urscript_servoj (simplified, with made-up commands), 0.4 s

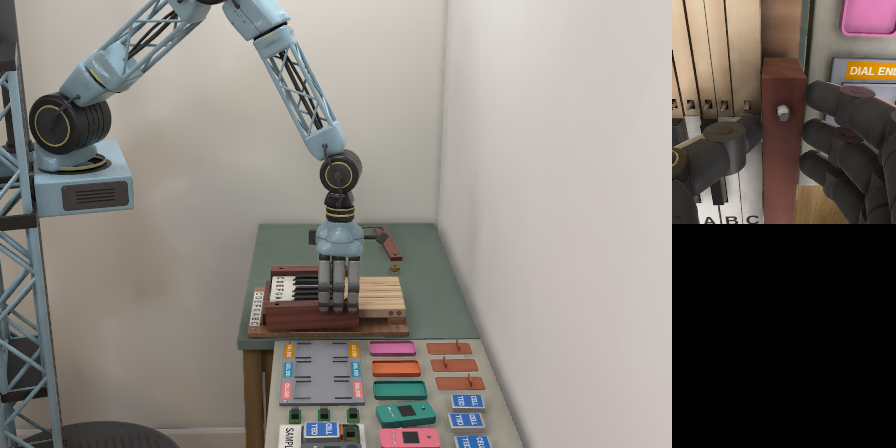R joints 39 45 3 108 -12 28 82, 559 -394 83, -4 -5 -100, -31 -95 6, 28, tips 0 -28 176, 30 23 178, 0 23 178, -30 24 178. Torso joints 581. Camera 5 -2009 833, 30 90 -32, 95 -32 0
servoj([0.6785, 0.7789, 0.0491, 1.8764, -0.2128, 0.4948, 1.4316])
rq_move(208)
set_thumb([0.000, -0.028, 0.176])
set_index([0.030, 0.023, 0.178])
set_middle([0.000, 0.023, 0.178])
set_ring([-0.030, 0.024, 0.178])
set_torso([0.581])

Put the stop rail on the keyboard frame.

servoj([0.6781, 0.7785, 0.0492, 1.8755, -0.2126, 0.4975, 1.4317])
rq_move(200)
set_thumb([0.000, -0.029, 0.176])
set_index([0.030, 0.027, 0.178])
set_middle([0.000, 0.026, 0.178])
set_ring([-0.030, 0.027, 0.178])
